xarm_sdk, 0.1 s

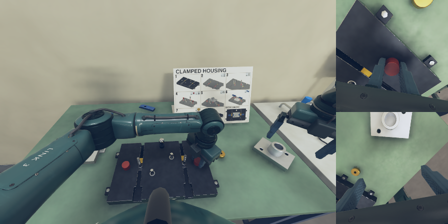R 322 -397 187, 1 0 -100, -63 -78 -1, 110. L 358 -135 48, -1 1 -100, -86 -51 0, 27. Base. Head -3 40. Camera 114 -5 502, 77 -4 -64, -6 -100 0
right.set_servo_cartesian([321.8, -397.5, 187.0, -179.5, -0.2, -39.1])
right.set_gripper_position(850)
left.set_servo_cartesian([357.9, -134.6, 47.5, -180.0, 0.6, -59.5])
left.set_gripper_position(208)
base.move(0.0, 0.0, 0.0)
head.move(-3.3, 39.9)

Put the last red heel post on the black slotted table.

right.set_servo_cartesian([321.8, -397.4, 186.9, -179.5, -0.2, -39.1])
left.set_servo_cartesian([357.7, -134.6, 47.5, -180.0, 0.7, -59.5])
left.set_gripper_position(323)
base.move(-0.2, 0.2, 0.0)
